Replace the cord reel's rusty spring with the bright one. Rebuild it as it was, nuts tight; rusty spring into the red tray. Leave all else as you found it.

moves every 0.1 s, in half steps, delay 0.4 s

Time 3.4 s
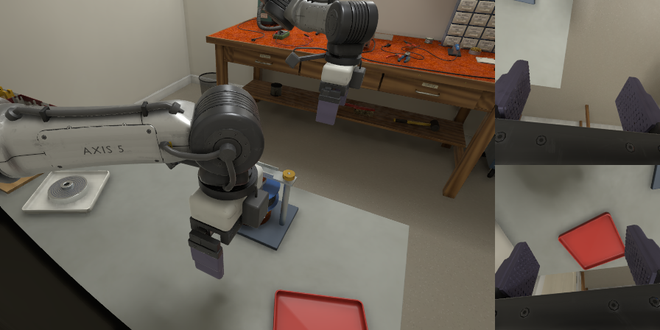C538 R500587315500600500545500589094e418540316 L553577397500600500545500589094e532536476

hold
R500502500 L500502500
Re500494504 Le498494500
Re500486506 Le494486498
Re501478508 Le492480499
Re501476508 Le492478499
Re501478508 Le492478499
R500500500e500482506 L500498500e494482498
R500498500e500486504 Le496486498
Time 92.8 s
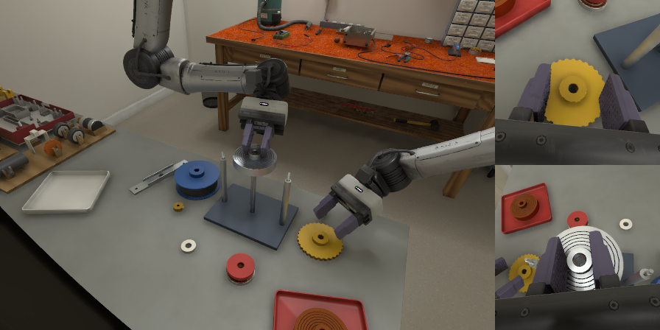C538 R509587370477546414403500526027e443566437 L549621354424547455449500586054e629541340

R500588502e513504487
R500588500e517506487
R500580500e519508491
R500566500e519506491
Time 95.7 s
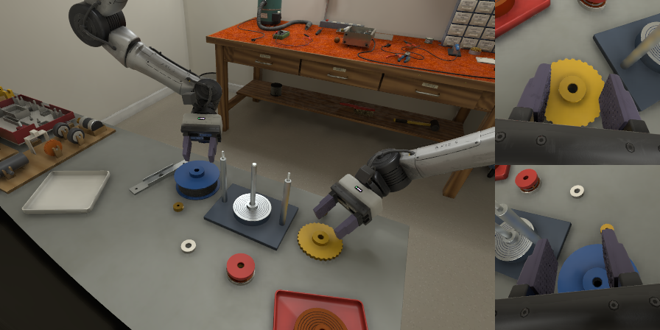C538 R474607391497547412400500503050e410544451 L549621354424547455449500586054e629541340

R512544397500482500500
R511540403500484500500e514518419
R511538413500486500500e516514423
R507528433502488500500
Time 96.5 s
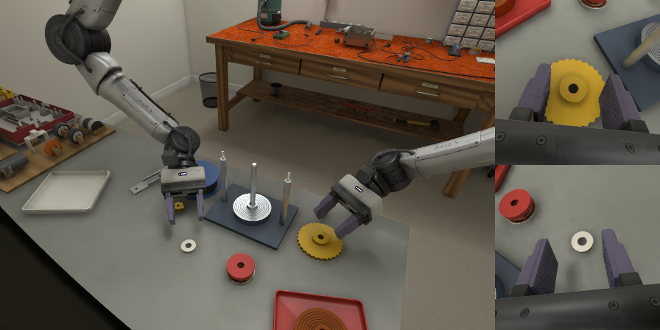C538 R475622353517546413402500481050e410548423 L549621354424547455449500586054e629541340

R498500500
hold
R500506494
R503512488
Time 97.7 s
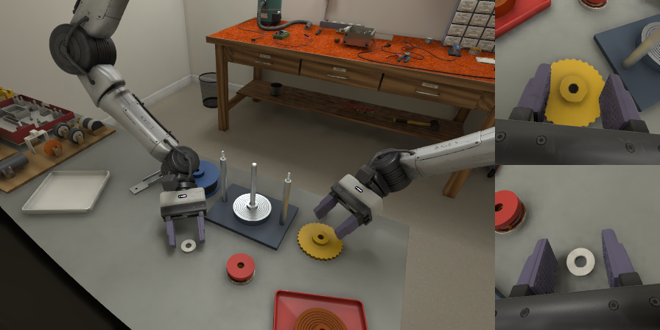C538 R476630345519547414402500478050e415552415 L549621354424547455449500586054e629541340

R500500500500500500460
R500500500500500500460
hold
R500500500500500500460
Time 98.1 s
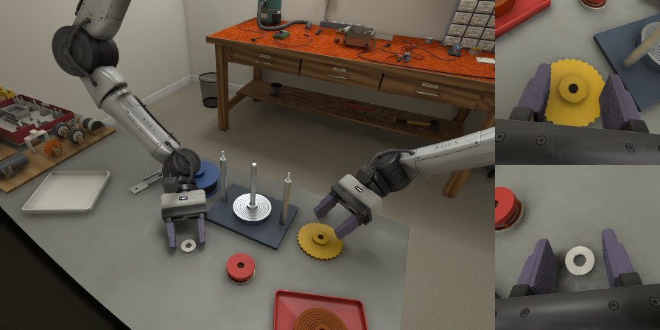C538 R476631345518547414402500479050e416552415 L549621354424547455449500586054e629541340

R500500500500500500467
R500498500
R500486500
R500470500
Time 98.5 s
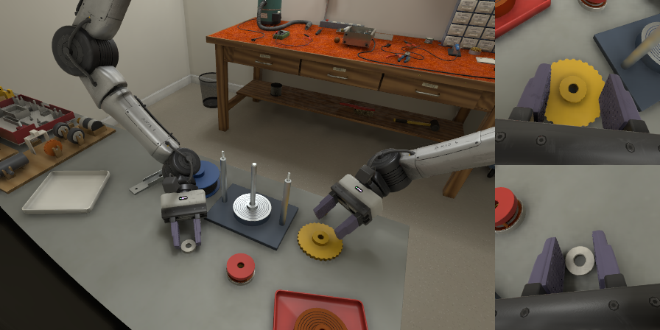C538 R476631345518547414402500479031e416552415 L549621354424547455449500586054e629541340

R502444500
R506420504498504500500e465472509
R513402511498512500500e469476512
R521396516500520500500e481488517
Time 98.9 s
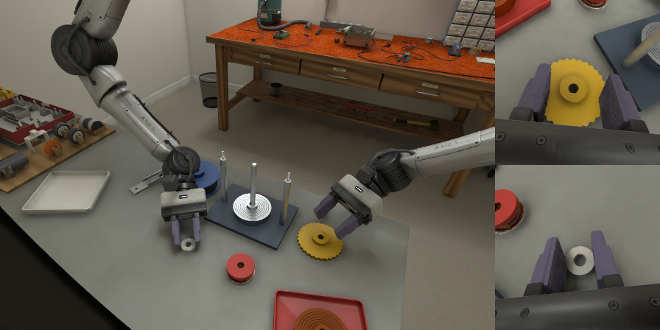C538 R476629345518547414402500479031e415552416 L549621354424547455449500586054e629541340

R530394520500524500500e496500520
R534398524498526500500e511510517
R549412534498526500500
R566430545500526498500
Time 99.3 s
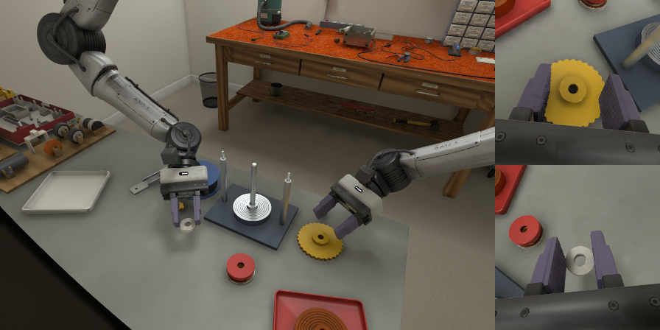C538 R477612347514547413401499484031e409547418 L549622354424547455449500586054e629541340

R580456554500526498500
R587478560498524500500
R585494560498524502500e602558524
R576500554500522500500e596546521
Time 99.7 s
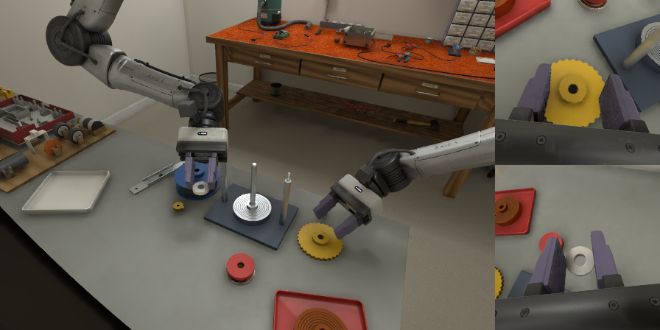C538 R486592353498547412400499502031e411549421 L549621354424547455449500586054e629541340

R557500540500516500500
R536500525500510500500
R515500511
R504500504
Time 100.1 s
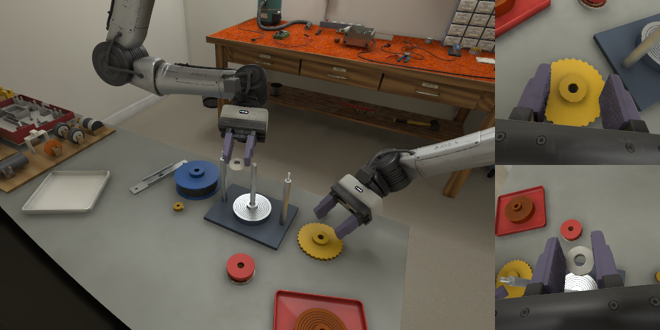C538 R503588365483547413402500519031e429561427 L549622354424547455449500586054e629541340

hold
R500500500
hold
R500506500
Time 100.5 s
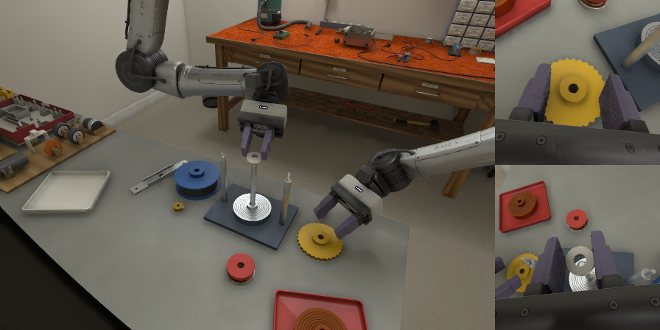C538 R509588370477547415403500526031e441566430 L549621354424547455449500586054e629541340

R500516500
R500524502
R500532500
R500540500
R500550500
R500558500e506502494 L498504498
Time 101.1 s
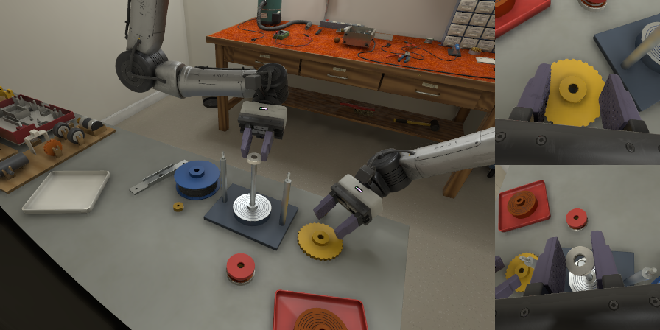C538 R509589370477547415403500525031e441566430 L549621354424547455449500586054e629541340

R500566500e507504491 L494508496
R500568500e512504493 L487514493
R500568500e514504497 L483520489500502500500
R500562500e516504495 L485524489
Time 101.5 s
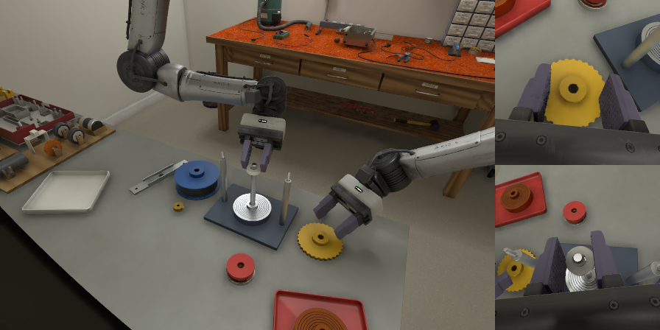C538 R509597370477547414403500525031e441566431 L549621354424547455449500586054e629541340

R500556500 L489524493
R500542500 L496520498
R500528500 L498514500
L500508500
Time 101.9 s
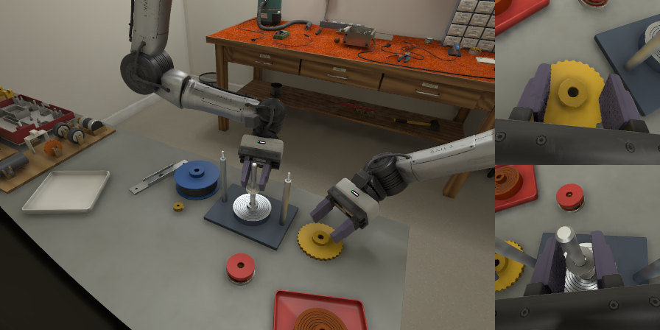C538 R509611370477546414403500525031e444567429 L547624353424547456450500586054e627543340

R500504502
hold
R500502502500500500518 L502500502500500500460
L502500502500500500460
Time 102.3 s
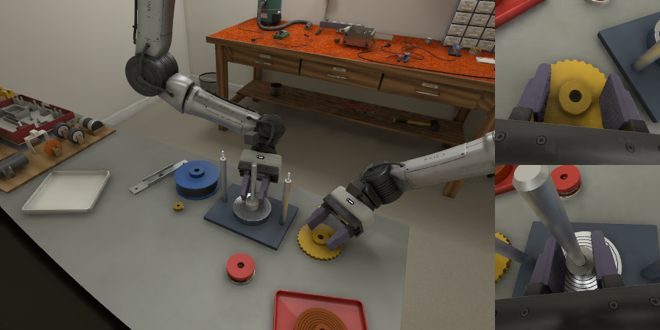C538 R509620370477547414403500525031e447568429 L545628352423547456450500587054e624545341

L500500502500500500460
L500500500
hold
L500500500500500500460
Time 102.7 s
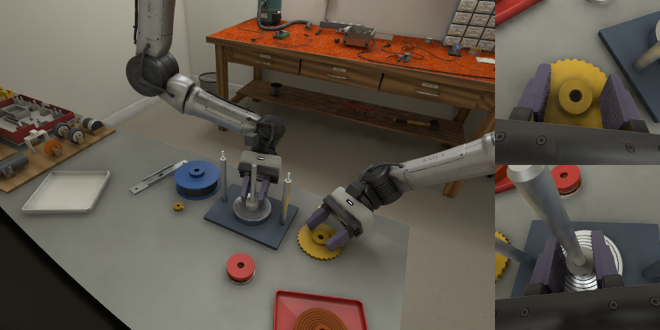C538 R509621370477546414403500525031e447568429 L545629352423547456450500587054e624545341

L500500500500500500462
hold
L500498500
R503496510 L500488500
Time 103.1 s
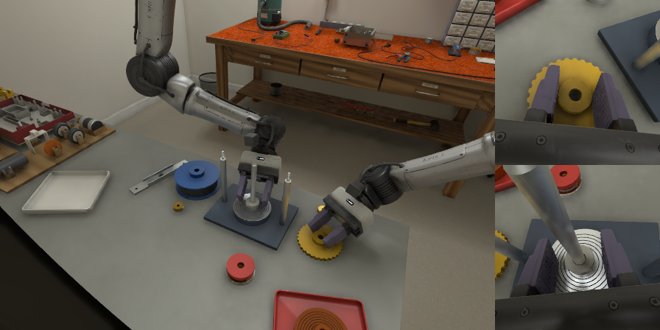C538 R509621370477547414403500525049e447568429 L545629352423547456450500587036e624545341

R506492526 L500472500
R512486551 L500444500e525474482
R513480569500500500510 L498418502500498500500
R491480573500502500500 L492400503500494500500
R461482565500504500500e461482539 L488394507500492500500
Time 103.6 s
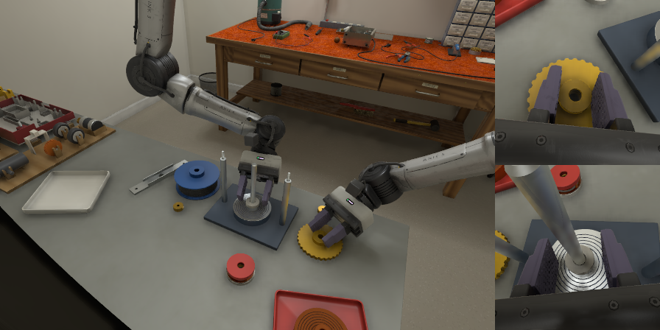C538 R509621371477547414403500525049e447568429 L545628352423547456450500587035e625545341

R428486554500504500500e438474535 L482392505498490502500
R409490543500506500500e426466534 L481392507498488502500
R399492540500506500500e422460536 L471396514498488502500
R399490538500508500500e424456536 L457406521500488502500
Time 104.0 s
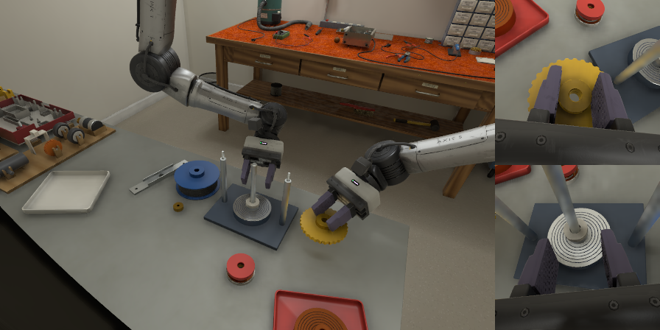C538 R511617383477547415403500526049e446567437 L545613352425548455449500586035e631538338

R405492537500508500500e432454535 L436428531500488502500
R416492534e444456530 L419452540500488500500
R438494525498504500500e459466521 L407478549498488500500
R461498515 L405498549500490500500
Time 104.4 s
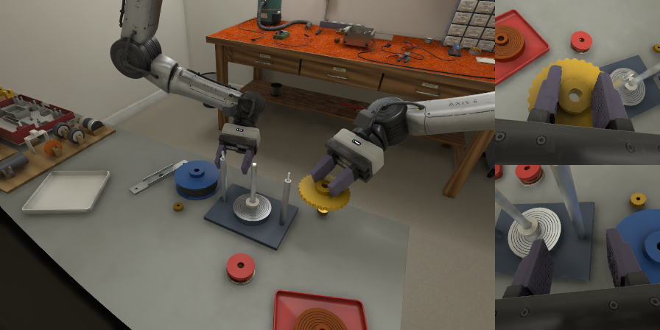C538 R493615393474547416404500529059e431560444 L541590354428547449442500582035e636532340

R483500507 L413516545500490500500
L427526538500492502500
L448528528500494502500
R502500498 L471524516500496500500e465522519
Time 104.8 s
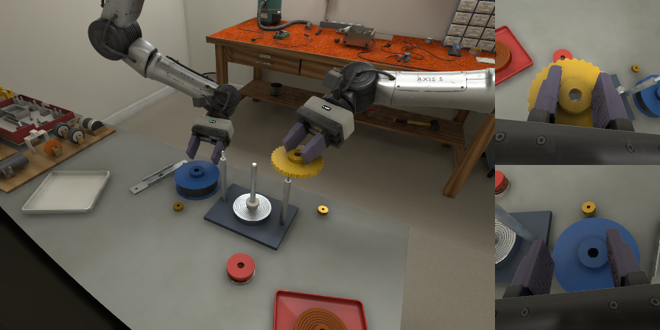C538 R476613400471547417406500533059e419551450 L525580362433547443435500576035e630540357

L488514507
hold
hold
hold
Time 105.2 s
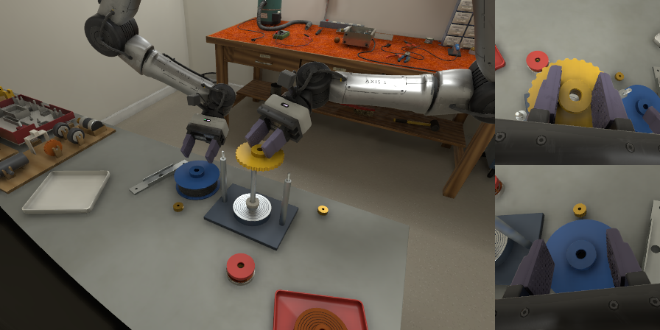C538 R474613401470547417406500534059e418550451 L510584370436546439431500572035e616550372

L500506500
L500516500
L500526500
L500534500
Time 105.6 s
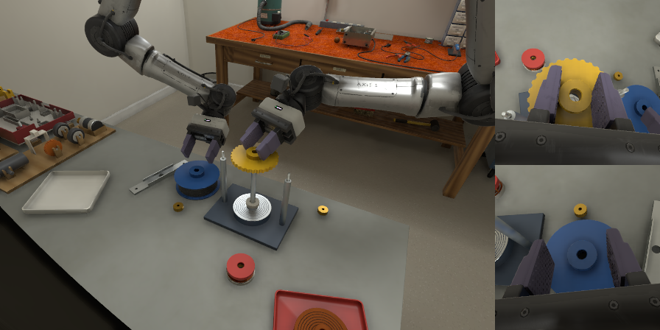C538 R474613401470547417406500534059e418550451 L508586371437547438430500571035e613551372

R500504498 L500546500
R498508494 L500558500
R495516486 L500574498
R493524483 L500582500
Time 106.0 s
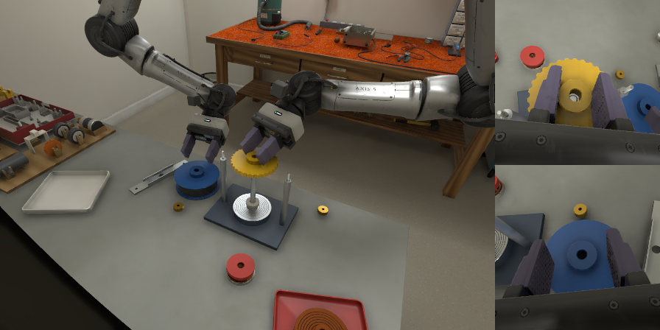C538 R474613401470547417406500534059e418550451 L508590371437547438430500571035e613552372

R495526484 L500580500
R497526492502500502500 L502570500502500498500
R500520496 L502550500
R500514498 L500530500
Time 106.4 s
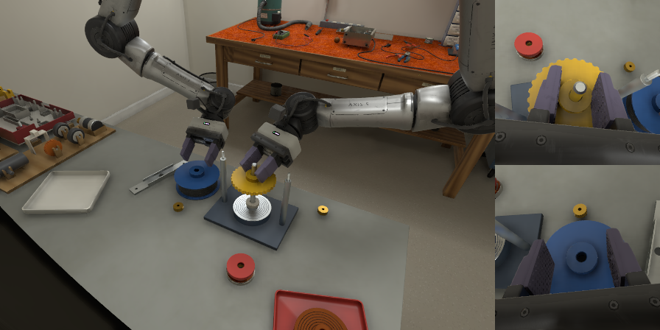C538 R473615399470547417406500534059e418551450 L508603371437546438430500571035e610555370

R500508500 L500514500
hold
R500500500
R500500500500500500460 L500500500500500500518
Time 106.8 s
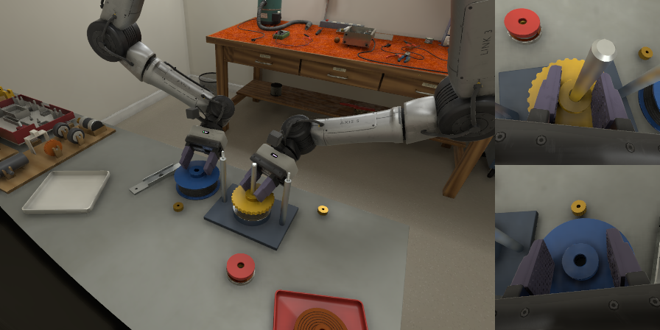C538 R473620397470547417406500534059e420552448 L508616371437547438430500571035e605558369

R498500500500500500460
R500500500500500500460
R500498500500500500460
R500500500500500500460
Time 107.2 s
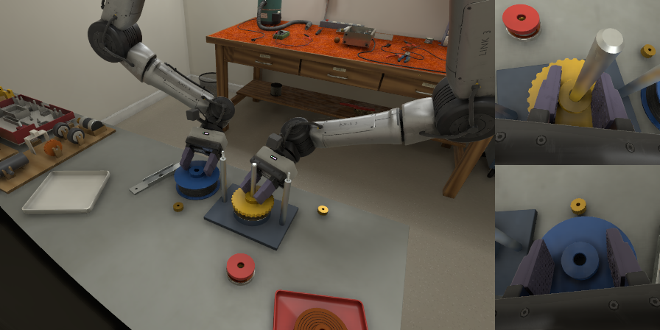C538 R472621397470547417406500534059e420553448 L508617371437547438430500571035e604558369

R500500500500500500461
hold
hold
R500498500 L502500502
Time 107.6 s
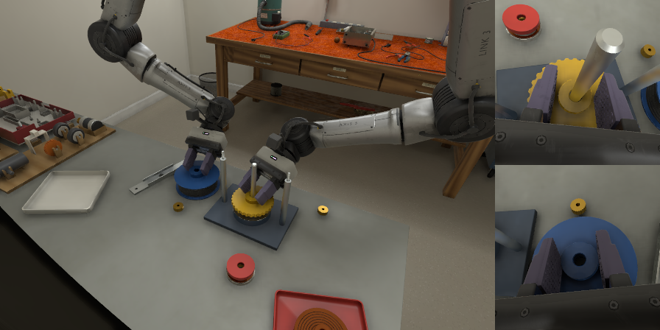C538 R472621397470547417406499534039e420553448 L508617371437547438430500571047e604558369

R500486500 L509498509
R500470500 L519494519
R502444502e481484507 L537486535
R510418501e477480512 L551480544500500500526
R522402504e481480515 L562484527500504500500
R532396504498496500500e491486517 L564490497500508500500
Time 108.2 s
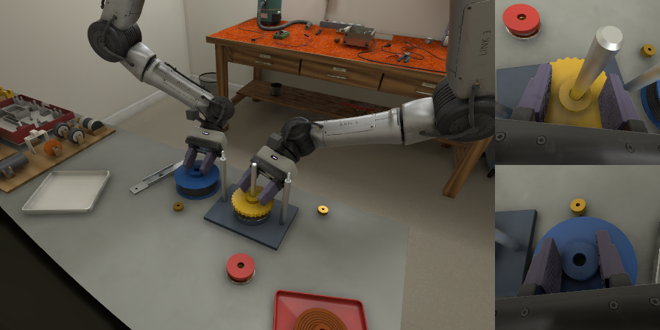C538 R472620397470547417406499534039e420552449 L509617371437547438430500571053e604558369

R540398503e504492530 L567500459500512500500
R544398503498496500500e517498541 L565504437500516500500
R550402498498496500500 L568508423498518502500
R553408486498496500500 L566508419498520502500
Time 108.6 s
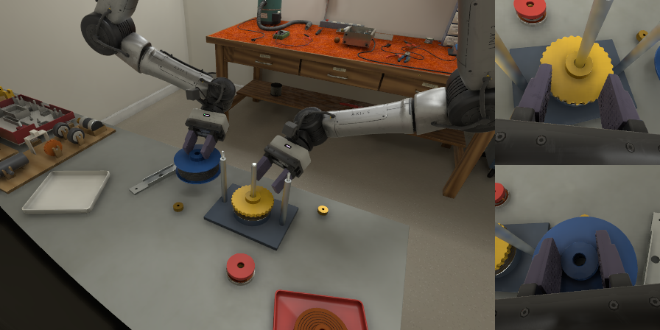C538 R475605398470548417406499534039e416549451 L518613378437548439431500572053e611554371

R561432461498496500500 L560510417500520500500
R568458439500496500500e562556451 L548510416500518500500
R568486421498496498500e567560431 L512510421500516500500
R566504415498496498500e565552425 L473510430500516500500
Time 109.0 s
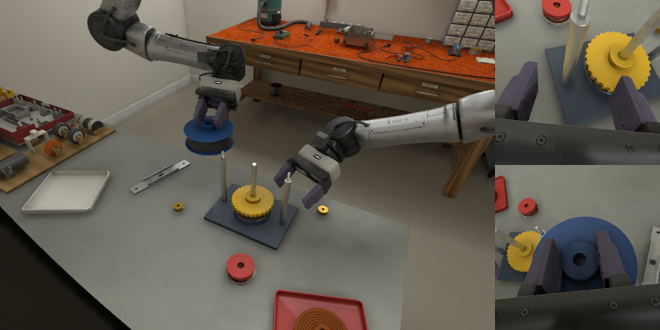C538 R484584398473547416405499531039e418548457 L532614367430547446439500579079e622548355

R558514417500496500500 L432510445500518500500
R553514426500496500500 L410510457500518500500e459528465
R538512445 L399508464500520500500
R524508466500498500500 L397508468500520500500
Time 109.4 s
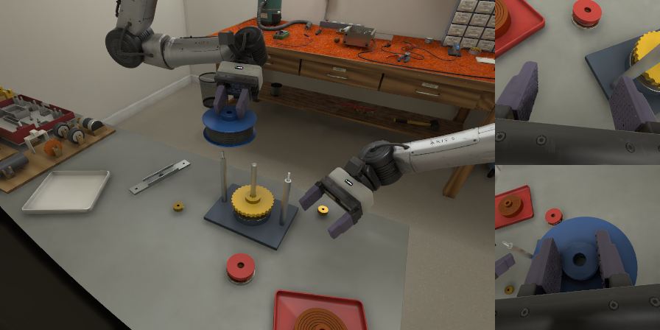C538 R497574387475547416404500528039e430558449 L542616350424547456450500587079e628541337

R511504485 L403508469500518500500
L416506474500516500500
L440504480500512498500
L463502489500508498500
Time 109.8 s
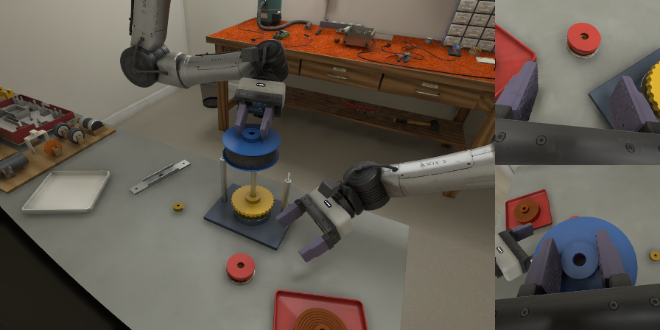C538 R508577372477547415404500526039e442565437 L525618340418547466462500592079e621546329

L484502495
hold
hold
L500500500
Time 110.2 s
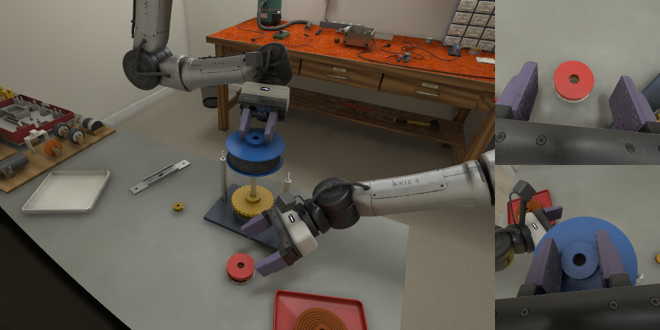C538 R509578370477547415403500526039e443566435 L508619334415547475472500596079e611552325

hold
R500504500
R500512502
R498520502
R500528502
R500538500 L496506498
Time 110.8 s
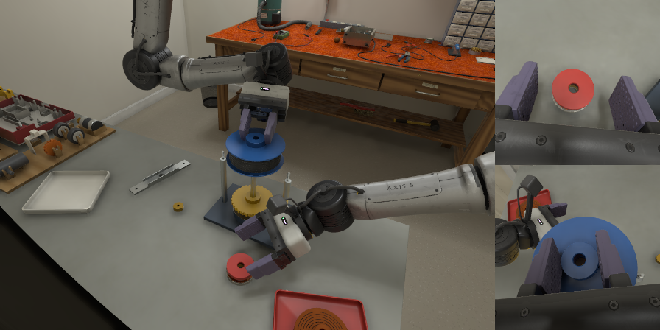C538 R509578370477547415403500526039e443566435 L506620334415547477474500597079e610552324

R500548500e496500494 L494514498
R500560500 L488526497
R500570500 L484534495
R500568502 L484538495
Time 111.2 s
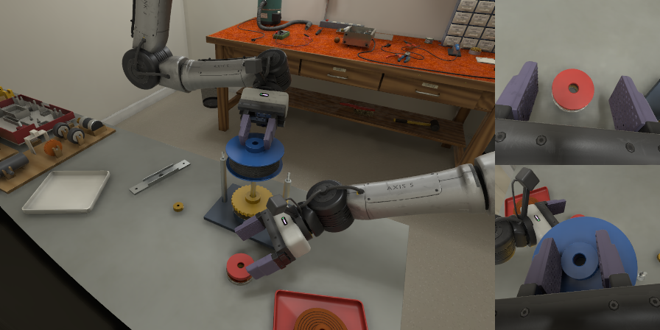C538 R509582370477547415403500526039e443566436 L505620334415547477474500597079e610552324

R500556502 L486536497
R500538500 L492528499
R500524500 L498520500502500500500
R500510502
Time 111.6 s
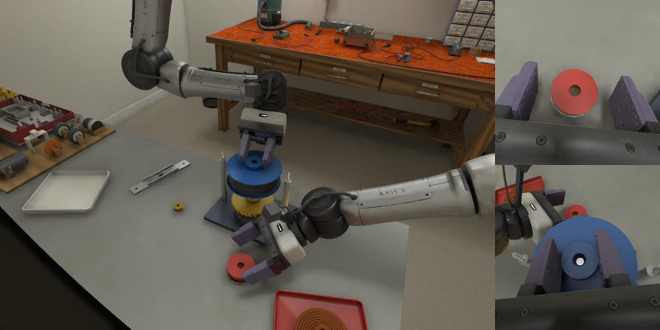C538 R509594370477547415403500526039e443566435 L503624333415547477474500597079e606555325

R500502502
L500500500
R500500500500500500517 L500500500500500500460
L500500500500500500460
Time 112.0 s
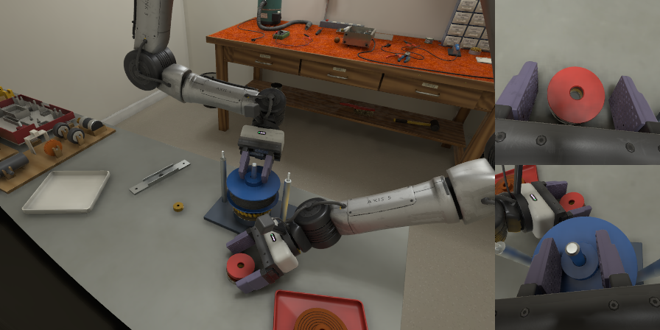C538 R509604370477547415403500526039e444566435 L501630333415547477474500597079e602558327

L500500500500500500460
hold
hold
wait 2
L500500500500500500460
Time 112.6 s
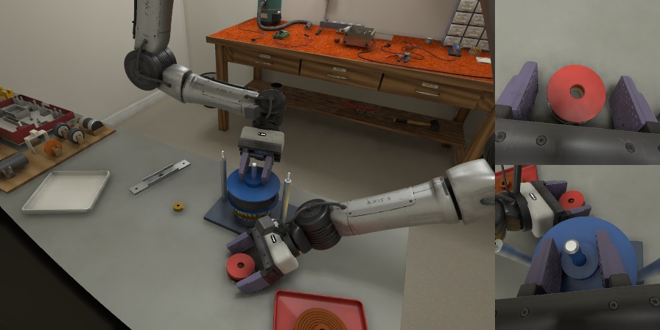C538 R509604370477547415403500526040e444566435 L501631333415547477474499597079e602558327

L500500500500500500460
L500500500500500500490
L500500500500500500490
L500500500500500500490
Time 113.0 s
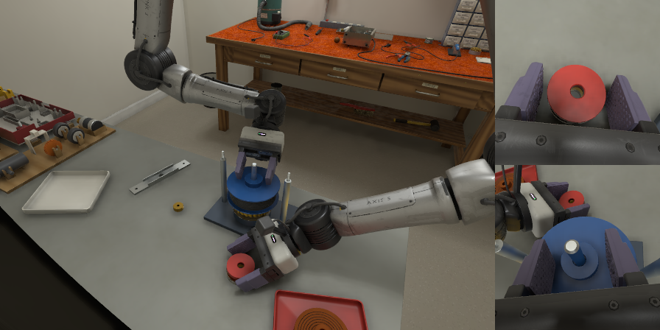C538 R509604370477547415403500526056e444566435 L501631333415547477474499597064e602558327

R502498506 L500496500500500500490
R505494518 L500488500
R509490539e499498516 L500472500
R515484561 L500454500
R505484570504500500490 L502434504500496500500
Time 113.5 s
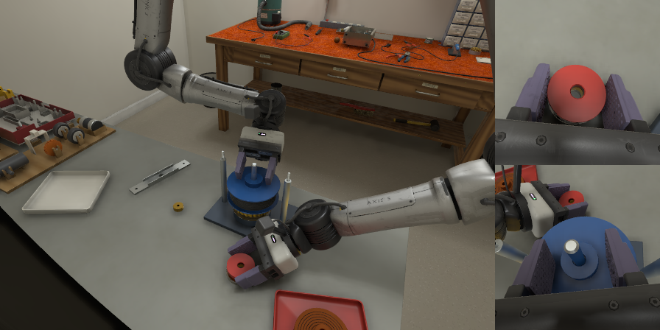C538 R509604370477547415403500526056e444566435 L501631333415547477474499597056e602558327

R481492564510504497500 L503416512498490502500e529480492
R451506546520510495500 L503404518498484502500
R432516531527514492500 L504400524500478500500
R424520524531514490500 L507402534500474500500
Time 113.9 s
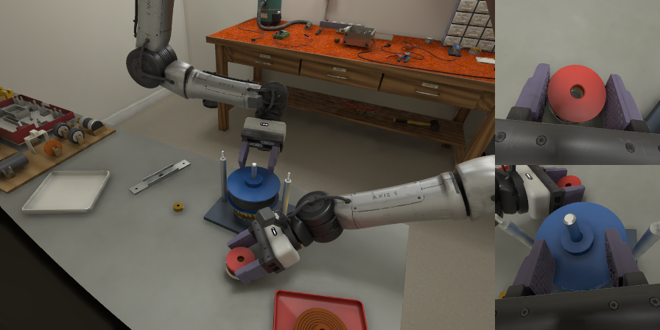C538 R511602380477547415403500526056e444566439 L501624333415547477474499596056e605556326

R419520522531516488500e439468519 L507406544500472502500
R419520522531516488500 L509420560500472502500
R421522522531516486500 L512440575500472500500
R422522524531514486500 L515462591500474500500
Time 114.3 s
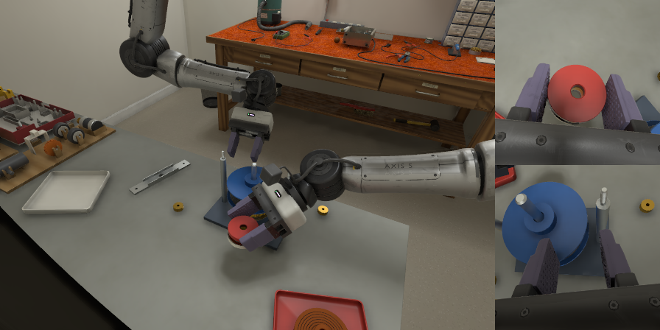C538 R501603389474561425405500532046e438562448 L503604337419548466462500592056e611552326

R422522524531514486500 L515482595498474502500
R425522522531516484500 L515494587498476502500
R425524522529516482500 L512500573500480500500
R425526522529516482500 L510500553500486500500
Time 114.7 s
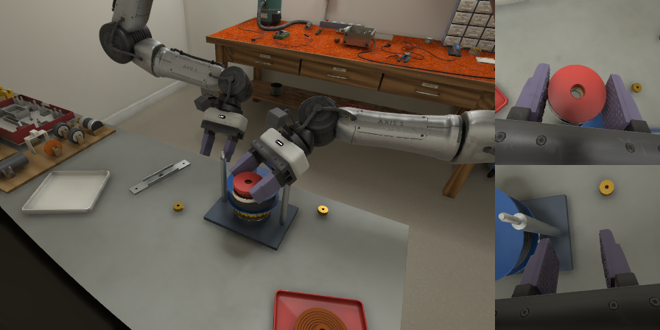C538 R484608393474579444410500543046e425555452 L505589350427548451444500583056e614554341

R425528522529516482500 L507500534500492500500e492500529
R427532522529514482500 L503500518500496500500
R429534521529514480500
R435534521527514480500 L500500502
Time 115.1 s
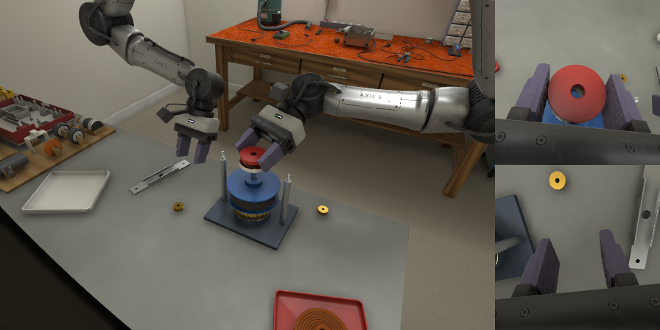C538 R468612398479591465415501552046e414546455 L507588367435547440432500573056e612555362

R439532519525514480500
R451528514519512483500 L500500500
R465520511513508489500
R482512505508504493500
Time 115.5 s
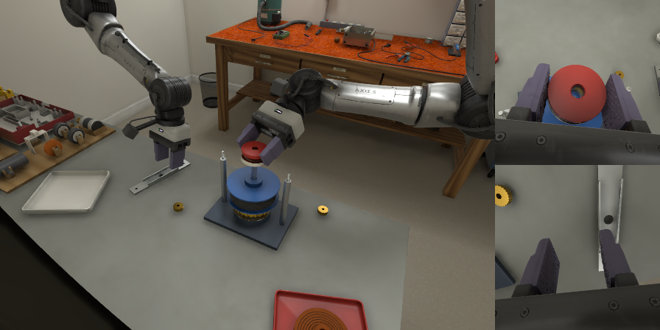C538 R454619402490599486421500561046e405536456 L508588371437547438430500571056e611555366

hold
hold
hold
R502506502 L500508500
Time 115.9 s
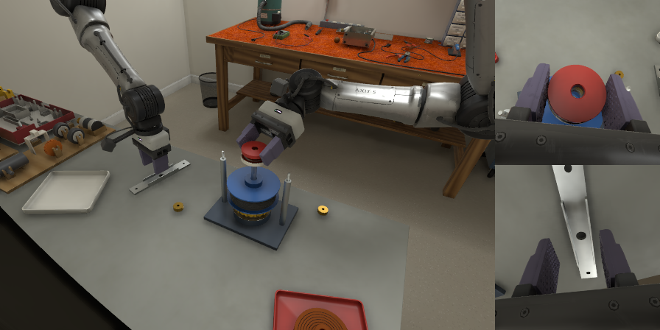C538 R444624405499600499426500567046e400531455 L508588371437547438430500571056e611555366

R504512506 L500516500
R509522509 L500526500
R511530511 L500534500
R511536509 L500542500
R507532508 L500544500
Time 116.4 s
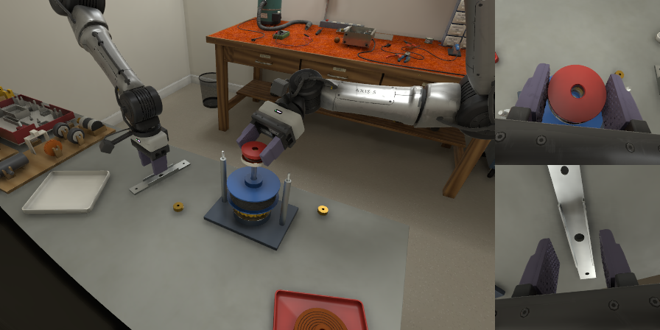C538 R444625405500600500426500567046e399531454 L508588371437547438430500571056e611555366

R502524504 L500540500
R500516502 L500530500
R500508500 L500516500
hold
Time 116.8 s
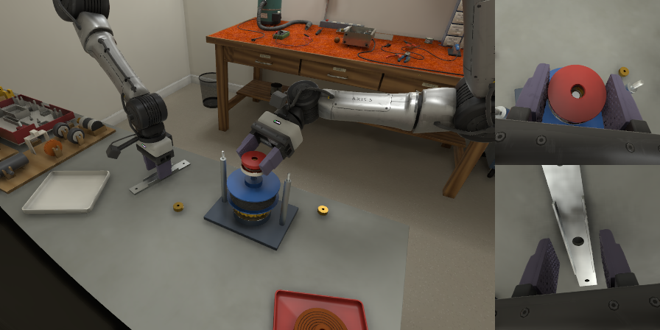C538 R446631407500600500426500567046e402534454 L508595371437546438430500571056e609556365

hold
R500500500502500500460 L500502500500500498520
R500500500502500500460
R500500500500500500460
